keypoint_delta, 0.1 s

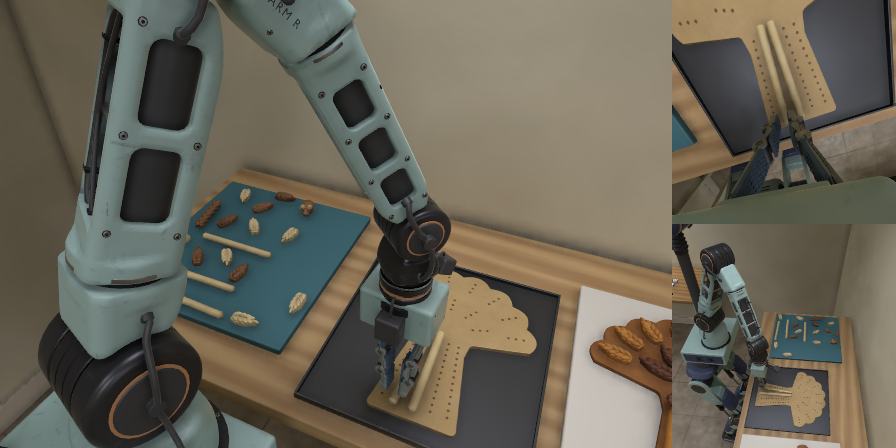R 80 616 452, 0 100 1, 87 0 -50, 15. Base. Camera 674, -1 60 80, 100 1 0

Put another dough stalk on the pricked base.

R482486509495500501506500501
